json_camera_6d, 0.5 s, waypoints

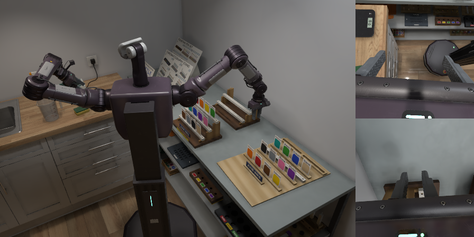R 482 -10 1787, 6 82 57, -89 30 -34, 26. L -559 -181 1730, 63 48 62, 37 51 -77, 110. Base. Camera 1162, -5 -82 -57
{"right": {"position": [0.482, -0.010, 1.787], "rotation": [0.447, 0.493, -0.746, -0.893, 0.298, -0.338], "gripper": 0.026}, "left": {"position": [-0.559, -0.181, 1.730], "rotation": [0.683, -0.717, -0.142, 0.375, 0.510, -0.774], "gripper": 0.110}, "base": [0.000, 0.000, 0.000]}

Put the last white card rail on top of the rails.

{"right": {"position": [0.544, 0.085, 1.624], "rotation": [0.437, 0.489, -0.755, -0.898, 0.292, -0.330], "gripper": 0.026}, "left": {"position": [-0.559, -0.182, 1.731], "rotation": [0.683, -0.716, -0.142, 0.375, 0.511, -0.774], "gripper": 0.110}, "base": [0.000, 0.000, 0.000]}
